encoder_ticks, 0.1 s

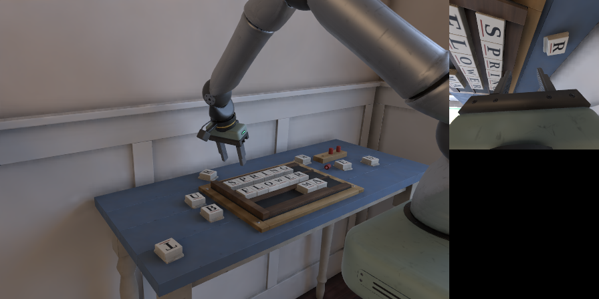R joints -34 46 -25 96 -7 41 -89, 599 78 875, 13 -35 -93, 94 35 0, 54. Torso joints 522. Base. Camera -154 639 1212, 78 -55 -31, -57 -82 1
1659,2566,1765,3135,1966,2510,1040,54,522,0,0,2048

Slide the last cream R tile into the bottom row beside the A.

1615,2649,1734,3016,1947,2543,1052,54,521,0,0,2048
